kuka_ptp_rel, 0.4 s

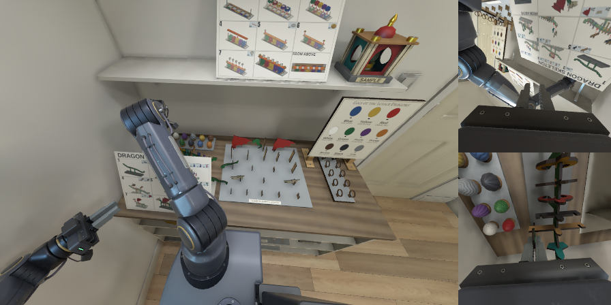R joints 36 42 -36 62 26 60 -65, 399 -676 136, 18 -2 -98, 10 99 0, 3. L joints -10 73 30 76 48 69 67, 367 -238 263, -61 -79 3, 78 -60 -17, 18. Torso joints 531. Base. Head -86 49. Camera -21 -80 761, 5 -65 -76, -100 -7 0

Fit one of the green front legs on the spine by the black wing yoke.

R: PTP_REL {A1 1.64, A2 1.63, A3 0.83, A4 -1.50, A5 0.85, A6 1.33, A7 0.08}
R: GRIP(0.3)
